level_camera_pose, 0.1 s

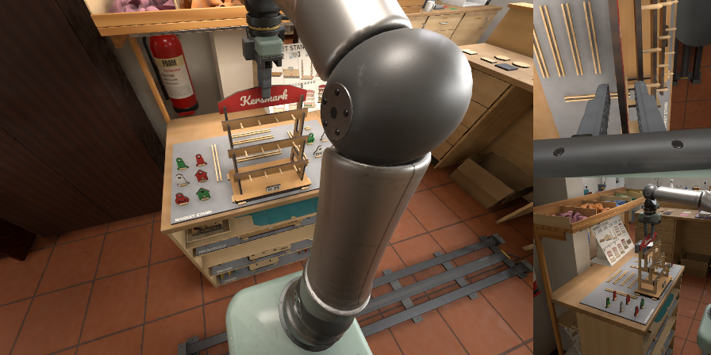R -6 238 490, 0 100 0, 28 0 -96, 24. Base. Camera 551, 0 76 64, 100 0 0
R498560373500600500528500404024 B500500500

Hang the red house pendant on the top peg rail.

R498555372493600498527500404024
